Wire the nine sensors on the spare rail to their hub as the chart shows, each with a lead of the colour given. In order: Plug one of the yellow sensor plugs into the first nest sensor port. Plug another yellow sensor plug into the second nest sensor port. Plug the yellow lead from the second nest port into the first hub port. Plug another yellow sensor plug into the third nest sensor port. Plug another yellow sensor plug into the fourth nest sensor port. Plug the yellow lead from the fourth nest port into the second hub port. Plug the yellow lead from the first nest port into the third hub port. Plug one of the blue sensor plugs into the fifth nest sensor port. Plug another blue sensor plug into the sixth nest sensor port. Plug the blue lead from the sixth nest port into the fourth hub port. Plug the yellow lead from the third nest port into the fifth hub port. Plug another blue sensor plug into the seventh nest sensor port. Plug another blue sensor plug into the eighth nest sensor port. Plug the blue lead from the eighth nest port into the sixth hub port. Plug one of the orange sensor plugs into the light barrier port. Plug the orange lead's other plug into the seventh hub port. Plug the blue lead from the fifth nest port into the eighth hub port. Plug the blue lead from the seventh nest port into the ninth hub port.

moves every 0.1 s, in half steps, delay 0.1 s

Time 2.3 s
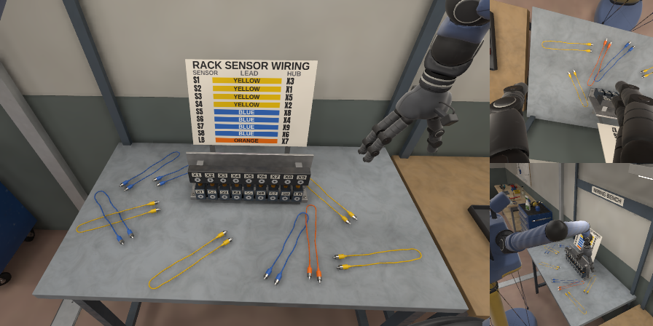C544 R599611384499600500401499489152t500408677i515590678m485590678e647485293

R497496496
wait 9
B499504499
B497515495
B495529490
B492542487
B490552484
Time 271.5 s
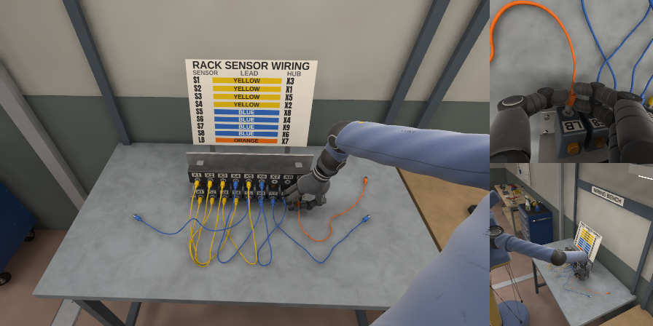C544 R547699405471596501405471493005t500485657i515511659m485513660e607562314

R500492508508502500500
R498492509506502499500
R498494511504502499500
R497494513
R497494515
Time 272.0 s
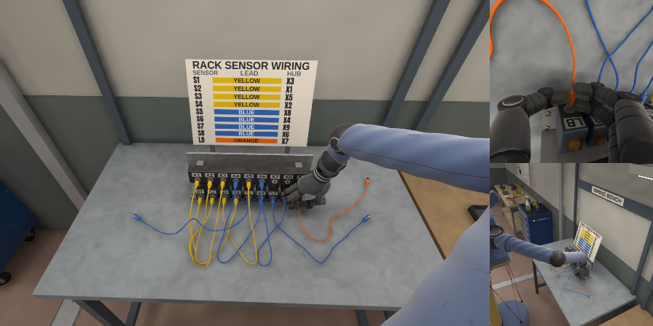C544 R547699406471596506404472493004t500485658i515511658m485514660e608563312

R497492515
R499492513502500500500
R499492513
R498496499
hold
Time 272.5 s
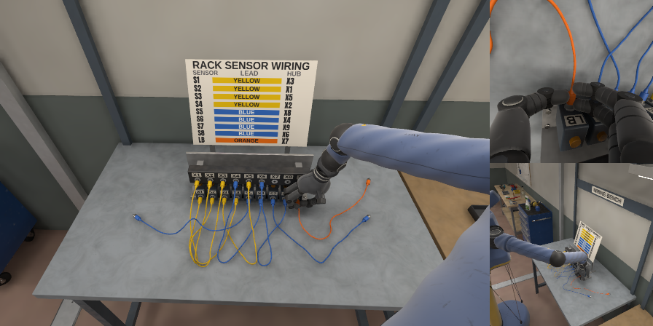C544 R547699407471596507404472493004t500485658i515511658m485514660e608563312

R498496499
hold
hold
hold
R498492499
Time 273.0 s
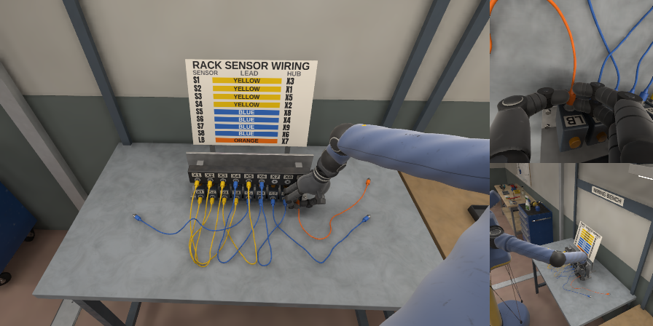C544 R547699407471596507404472493004t500485658i515511658m485514660e608563311

hold
R497494497
hold
hold
hold
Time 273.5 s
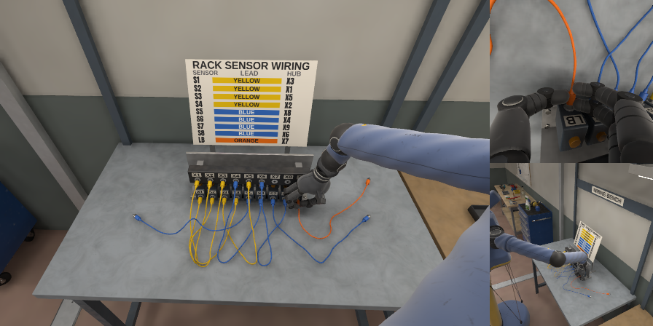C544 R547699407471595507404472493004t500485658i515511658m485513660e608563311

hold
hold
hold
hold
Rt500514491i500490495
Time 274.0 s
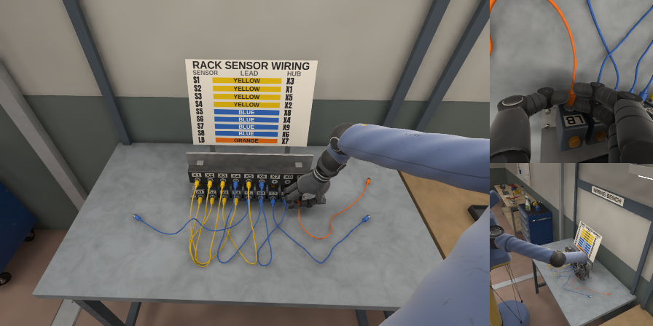C544 R547699407471595507404472493004t500485658i515511658m485513660e608563311

Rt500512493i500492496m500490494
R497496497t500503497i500500499m500498497
Rt500494501i500509502m500506500
Rt500491502i500511502m500509500
Rt500491502i500511502m500509501
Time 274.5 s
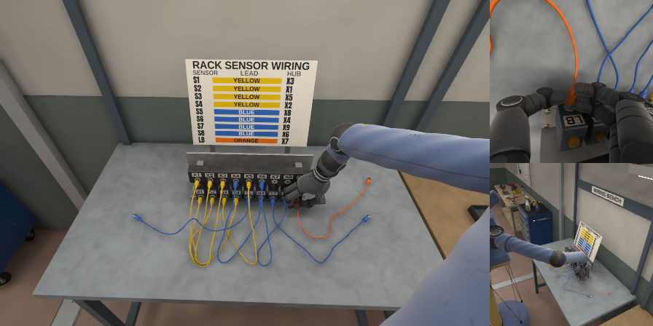C544 R547699407471595507404472493011t500482658i515515659m485516659e608563311

Rt500495500i500505501m500505501
Rt500499499m500501500
R500494498
R503480489
R507462478500500498500
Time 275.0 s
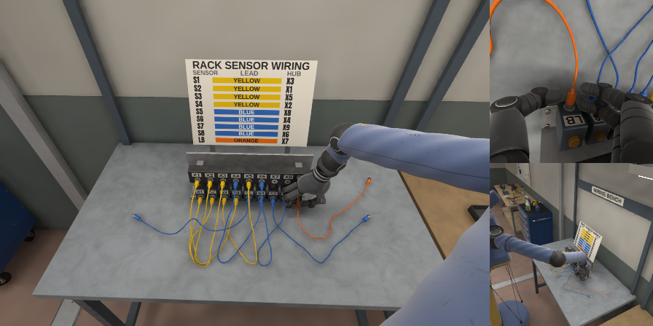C544 R547698407471596507404472493024t500476659i515522660m485522660e608563311

R507450459496500493500
R502444440493500487500
R505440429490502484500e513468478
R513438425489504482500e511466477
R535432432490508484500e520468462
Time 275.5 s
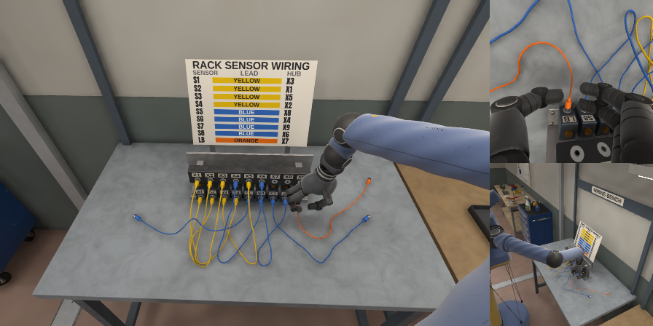C544 R550685393480598503402480495023t500476659i515522660m485522660e614557303

R560434444493514487500e526482448
R581446493496520491500e515484470
R592474539496524491500e494490510
R590498573496526491500e477498543
R583504589496526493500e467498559
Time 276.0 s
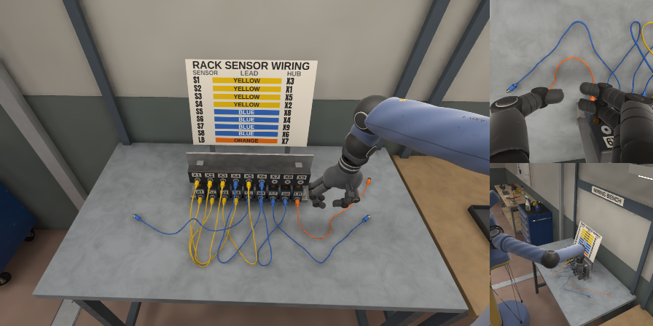C544 R569673391490599502401490512023t500476659i515522660m485522660e618551295

R576512593498524492500
R572516592500522492500
R570516594500522490500
R570518594500524490500
R563518590500522492500e433520588
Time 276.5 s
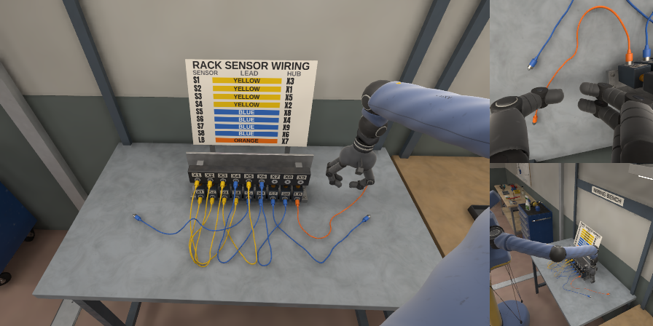C544 R590678416495600500406496533023t500476659i515522660m485522660e608552312

R556516579500518492500
R541510560501514494500
R528504538501510496500
R514500517
R503496503503502495500
